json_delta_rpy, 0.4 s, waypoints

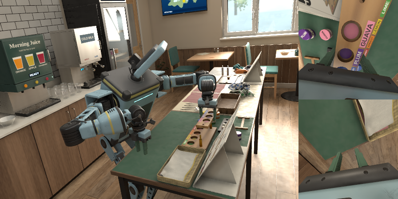R 400 -286 134, -1 -1 -100, 100 1 -1, 41. L 491 229 129, -1 0 -100, -97 -25 1, 73. Base. Camera 1185 -989 769, -66 67 -33, 74 66 -12

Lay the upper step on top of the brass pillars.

{"right": {"position": {"x": -0.1, "y": 0.0, "z": 0.0}}, "left": {"position": {"x": 12.1, "y": -58.8, "z": -6.2}, "rotation": {"roll": -0.1, "pitch": -0.1, "yaw": -0.1}, "grip": 0.57}, "base": {"forward": 0.0, "left": 0.1, "turn_left": 0.0}}
